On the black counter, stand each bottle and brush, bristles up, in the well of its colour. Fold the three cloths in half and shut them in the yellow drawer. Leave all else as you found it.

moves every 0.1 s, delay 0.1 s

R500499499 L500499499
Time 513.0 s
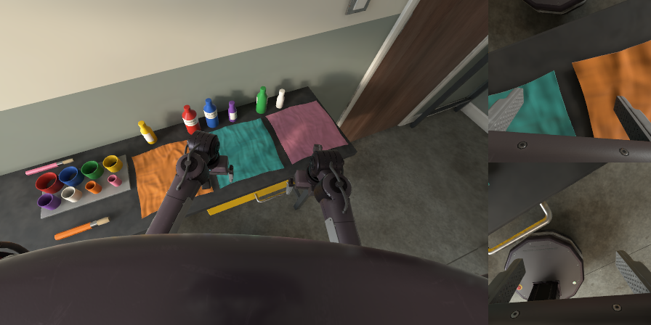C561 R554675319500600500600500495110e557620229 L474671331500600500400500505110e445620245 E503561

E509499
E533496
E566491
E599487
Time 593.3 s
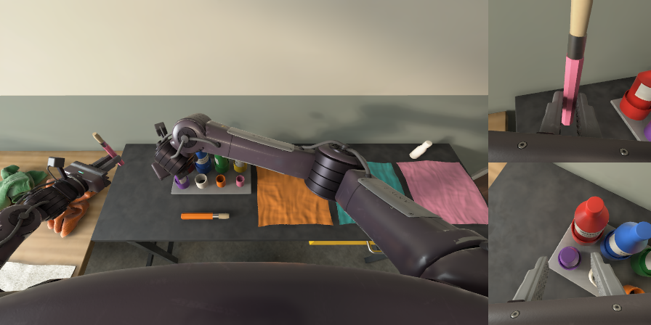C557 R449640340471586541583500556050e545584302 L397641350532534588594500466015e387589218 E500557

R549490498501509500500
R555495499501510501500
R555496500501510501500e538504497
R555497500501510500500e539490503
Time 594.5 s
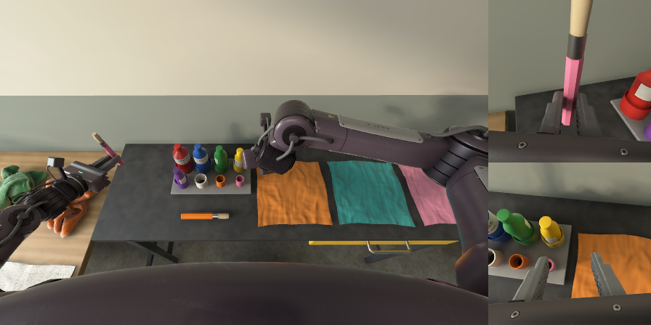C557 R511633343490584553598499520050e595571299 L397641350532534588594500466015e387589218 E500557

R554500507501510500500e534492475
R554500507501510500500e532493472
R554500506501510500500e529494470
R555500506501510499500
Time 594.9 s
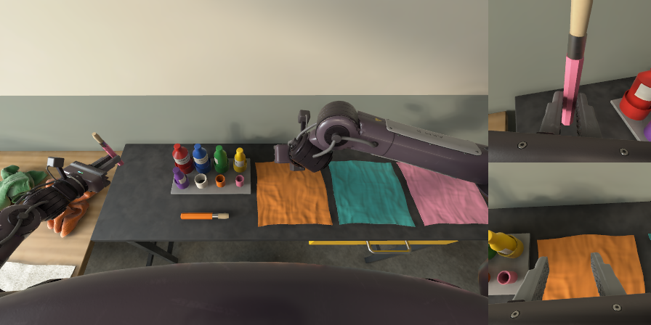C557 R534633347498583556600499505050e611567287 L397641350532534588594500466015e386589219 E500557

R555500507501510499500
R554500507501510500500
R550500506501509500500
R531499503501505500500
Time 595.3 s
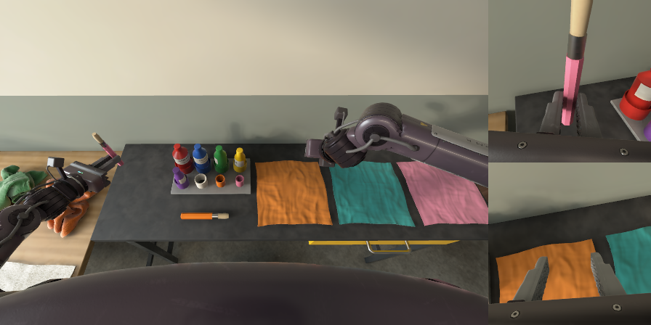C557 R561633350508582556599499488050e621563274 L396641351532534588594500466015e386589219 E500557

R511499500
hold
hold
hold
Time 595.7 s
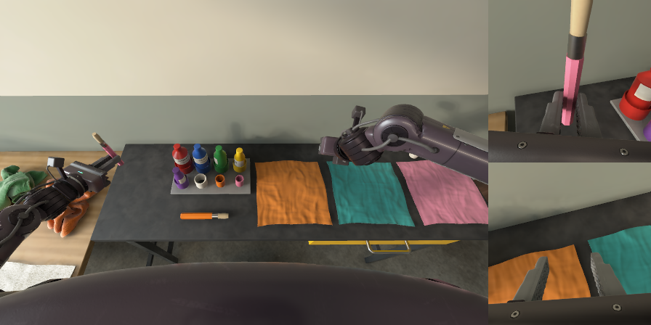C557 R569633352510582556599499483050e624561270 L396641351532534588594500466015e386589219 E500557

hold
R523500502501505500500
R546500505501509500500
R556500506501510500500
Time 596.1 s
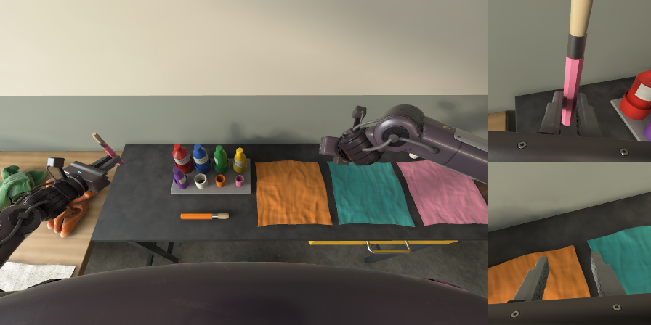C557 R572633352512582556598499480050e625561268 L397641351532534588594500466015e387589219 E500557

R555499506501510500500
R554499506501510500500
R554500506501510499500
R554500506501510499500
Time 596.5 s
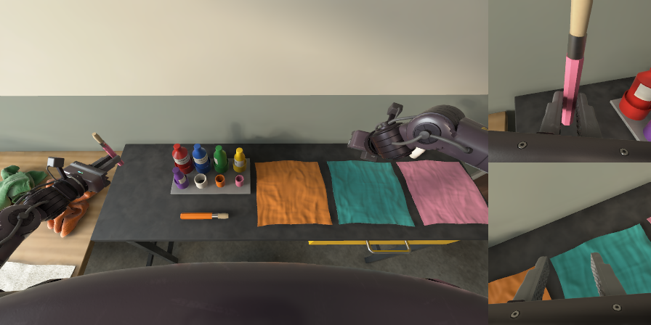C557 R593633355520581555595499467050e628557260 L396641351532534588594500466015e386589219 E500557

R553499506502509500500
R553499505502510500500
R554500505501510500500e501495499
R553500506501510500500
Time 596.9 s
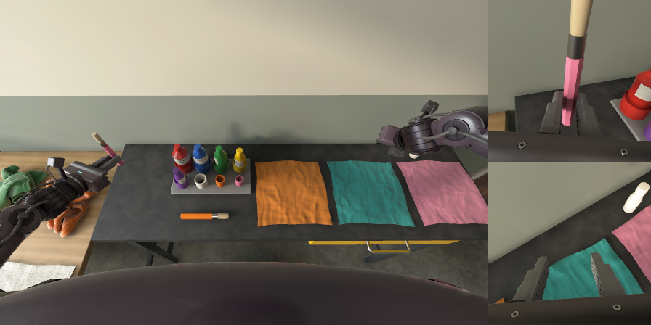C557 R620633358529580552588499452050e630555255 L396641351532534588594500466015e386589219 E500557

R553499506501510499500
R551504506501510499500
R549508508501509500500
R544513509501505500500
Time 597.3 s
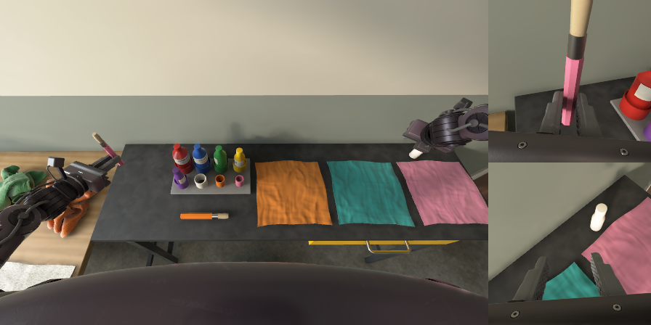C557 R640634361536579549581500441050e629554256 L396641351532534588594500466015e386589219 E500557

R539517510
R534522511
R530524512500500500497
R524523511
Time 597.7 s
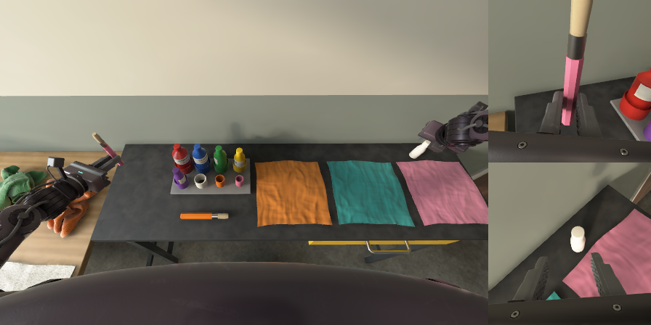C557 R661642366539579547576500436050e627559263 L396641351532534588594500466015e386589219 E500557

R518521511500500499493
R512519510
R508517509
R506512506501500500500
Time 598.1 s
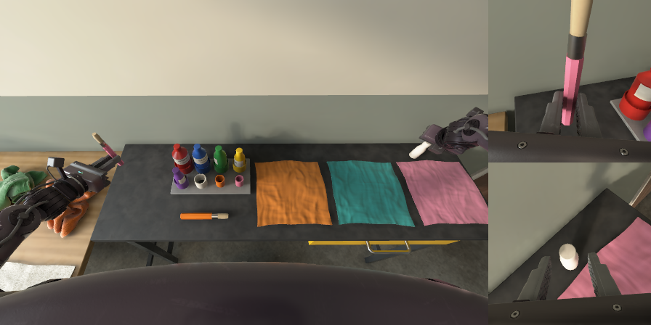C557 R670652371540579547576500436043e621566273 L396641350532535588594500466015e386589219 E500557

R504507504
R502503501
hold
hold
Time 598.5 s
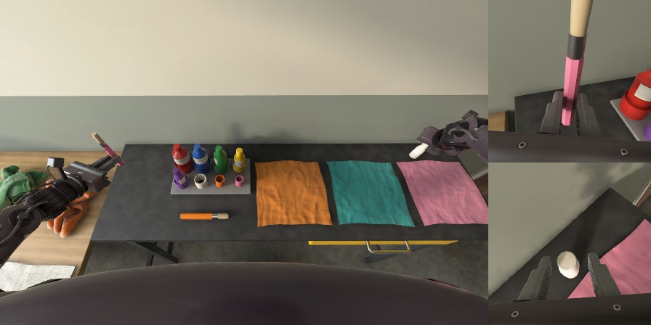C557 R672656374539579547577500436043e616570278 L396641350532534588594500466015e386589218 E500557

R498499498500500500494
R499499499
hold
R499498499
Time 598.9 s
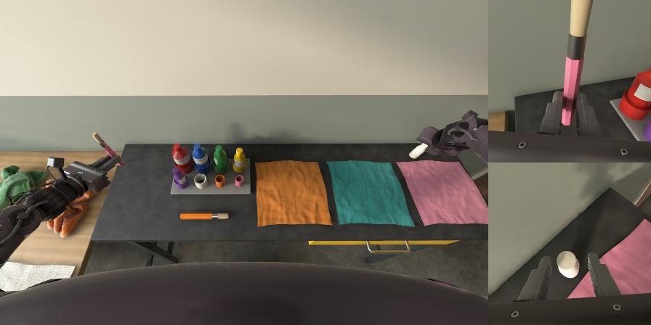C557 R673657374539579547577500436043e616570278 L396641350532534588594500466015e386589219 E500557

hold
R499499498500500500494
hold
R499499499500500500494
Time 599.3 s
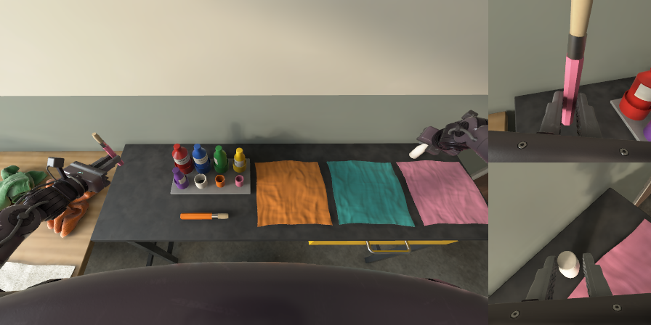C557 R672657374539579547577500436031e616570278 L396641350532534588594500466015e386589219 E500557

hold
R499498499500500500494
hold
R500498498500500500494
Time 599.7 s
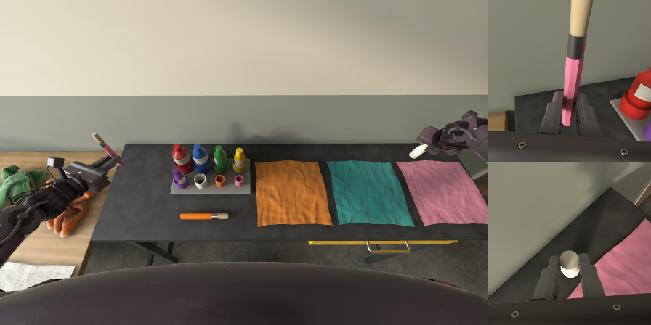C557 R672656374539579547577500436022e616570278 L396641350532534588594500466015e386589218 E500557

hold
R500499499501500500494
R499499499
hold
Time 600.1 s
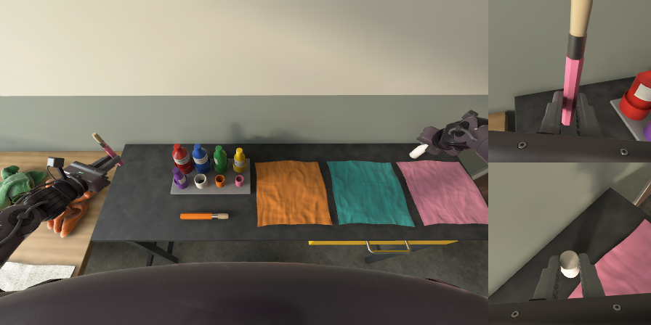C557 R673657374539579547577501436021e616570278 L396641350532534588594500466015e386589218 E500557

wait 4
R498498499
hold
hold
R499498498
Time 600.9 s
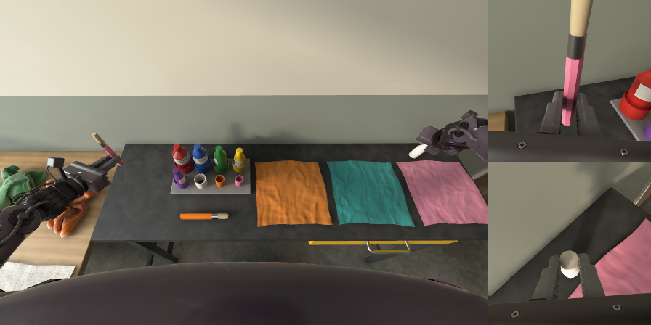C557 R672656374539579547577501436021e616570278 L396641350532534588594500466015e386589218 E500557

hold
R500498498
R500492497e503493502
R499484496e507489494
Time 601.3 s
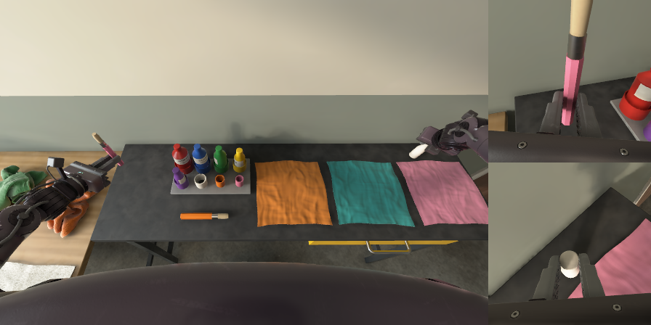C557 R672656374539579547577501436021e617570277 L396641350532534588594500466015e386589218 E500557

R496476493e512487486
R492473489500499500500e515484481
R479475483500494500500
R465481477500488500500
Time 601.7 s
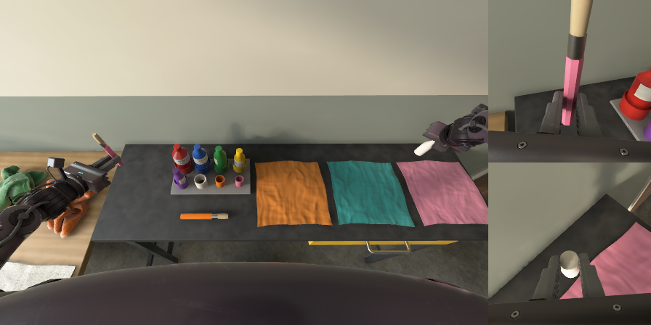C557 R670648371539579548577500436021e622563271 L396641350532534588594500466015e386589218 E500557

R456486474500485500500
R452490475500485500500
R450493479500487500500
R448496484500489500500
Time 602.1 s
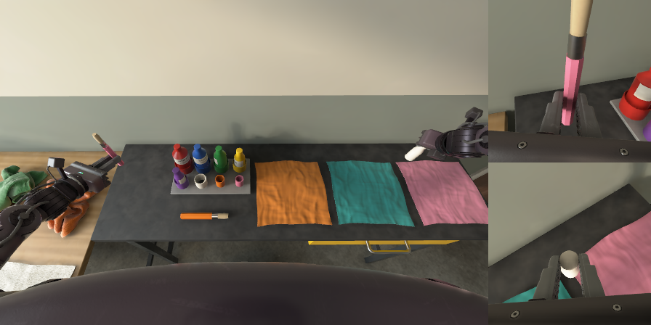C557 R650641360528579555589500454021e630555254 L396641351532534588594500466015e386589219 E500557

R447497489500490501500
R447499491500491501500
R447499493500492500500
R447499493500492500500
